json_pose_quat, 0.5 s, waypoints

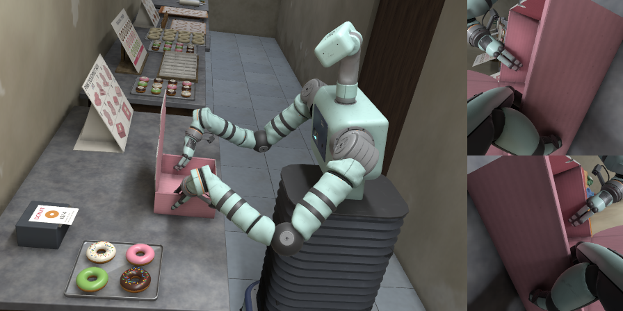R 559 -129 839, 51 0 -86, 0 100 0, 5, tips 13 31 104, 17 49 105, 4 49 104. L 560 121 842, 51 1 -86, 0 100 1, 5, tips 13 -30 104, 17 -47 105, 4 -48 105. Base. Camera 547 1315 1676, -11 -88 -47, -99 6 13
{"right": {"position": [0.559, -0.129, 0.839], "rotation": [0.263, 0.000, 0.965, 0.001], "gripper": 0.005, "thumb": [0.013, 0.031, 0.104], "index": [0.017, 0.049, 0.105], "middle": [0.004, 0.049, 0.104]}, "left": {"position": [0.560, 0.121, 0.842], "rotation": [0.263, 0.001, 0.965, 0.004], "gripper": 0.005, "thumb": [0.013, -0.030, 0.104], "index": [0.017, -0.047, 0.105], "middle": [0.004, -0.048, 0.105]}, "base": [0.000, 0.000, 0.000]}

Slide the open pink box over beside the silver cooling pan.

{"right": {"position": [0.566, -0.124, 0.836], "rotation": [0.260, 0.000, 0.966, -0.001], "gripper": 0.000, "thumb": [0.014, 0.041, 0.100], "index": [0.017, 0.041, 0.102], "middle": [0.004, 0.047, 0.104]}, "left": {"position": [0.565, 0.126, 0.837], "rotation": [0.259, 0.000, 0.966, 0.001], "gripper": 0.000, "thumb": [0.013, -0.036, 0.102], "index": [0.017, -0.042, 0.103], "middle": [0.004, -0.045, 0.103]}, "base": [0.093, 0.057, -0.127]}
